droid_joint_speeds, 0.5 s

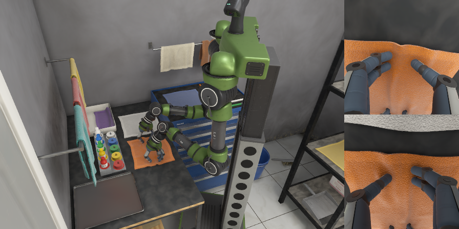R joints -17 -2 103 13 -64 159, 489 -70 19, 0 -1 -100, -80 -60 0, 35, tips 0 -27 145, 12 25 146, -12 26 147. L joints -33 -12 113 -35 -81 -118, 397 91 19, 0 0 -100, 87 49 0, 35, tips 0 26 145, 12 -26 146, -12 -27 146. Torso joints 726. Base. Camera 104 1129 1104, 15 -80 -58, -98 -18 0

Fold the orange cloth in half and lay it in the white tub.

[0.00, 0.00, -0.01, 0.00, 0.00, 0.00, 0.88, 0.000, 0.008, -0.001, 0.000, -0.008, -0.002, 0.000, -0.007, -0.001, 0.00, 0.00, 0.00, 0.00, 0.00, 0.00, 0.89, 0.000, -0.009, -0.002, 0.000, 0.012, -0.002, 0.000, 0.010, -0.002, 0.000, 0.000, 0.000, 0.000]
